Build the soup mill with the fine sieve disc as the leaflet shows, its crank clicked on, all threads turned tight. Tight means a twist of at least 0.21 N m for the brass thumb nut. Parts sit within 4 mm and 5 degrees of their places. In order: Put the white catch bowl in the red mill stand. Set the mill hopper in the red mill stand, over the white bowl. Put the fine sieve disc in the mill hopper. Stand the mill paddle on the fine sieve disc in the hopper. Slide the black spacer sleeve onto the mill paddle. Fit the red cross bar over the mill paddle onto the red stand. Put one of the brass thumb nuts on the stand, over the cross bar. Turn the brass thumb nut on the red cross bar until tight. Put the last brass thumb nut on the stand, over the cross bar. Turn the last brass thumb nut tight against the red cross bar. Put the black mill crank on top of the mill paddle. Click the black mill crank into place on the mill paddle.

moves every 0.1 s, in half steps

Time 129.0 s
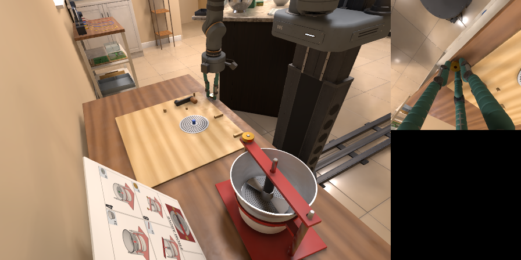C539 R509629475497600507541508409027e524497463

R500470500500498500500
R500440497498494499500
R504428481500482497500
R508430461500470497500
R513438441498466496500
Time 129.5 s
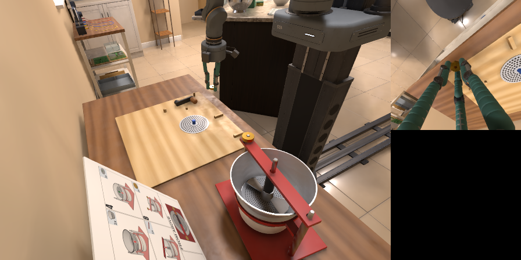C539 R510614471496600507552508415027e525483459

R516448427498466496500
R516458423498464496500
R518464421497462498500
R517466419497462498500
R519468413498464499500
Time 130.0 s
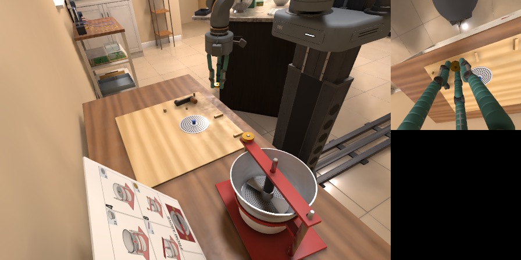C539 R514602450497600504578505438027e528470443

R520468408498464499500
R522470402498464499500
R519472403497466498500
R519474405497470498500
R514482426497476498500
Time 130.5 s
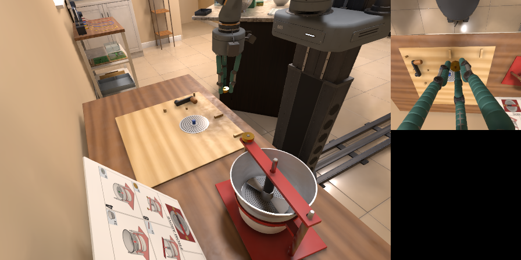C539 R519594424496600503594504466027e534462423

R509490450498484499500
R507492460498488499500
R507490460498488499500
R509490457498486499500e515492476
R511486437498478499500e532492469
